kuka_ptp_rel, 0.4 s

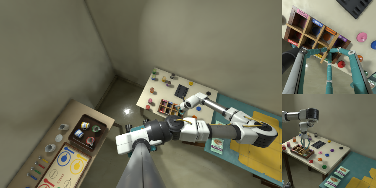R joints 60 117 -98 131 -105 54 -36, 157 -445 94, 1 1 -100, -59 -81 -1, 10, tips 0 -14 199, 8 7 198, -7 7 198. Torso joints 443. Base. Camera 29 -26 1142, 35 -9 -93, -25 -97 -1

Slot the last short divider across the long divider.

PTP_REL {A1 0.80, A2 -2.44, A3 -0.62, A4 0.30, A5 -1.74, A6 0.80, A7 3.20}
GRIP(48.8)
SET_thumb({thumb_x 0.0, thumb_y -15.0, thumb_z 0.0})
SET_index({index_x 14.9, index_y 7.4, index_z 1.0})
SET_middle({middle_x -16.4, middle_y 7.4, middle_z 1.1})
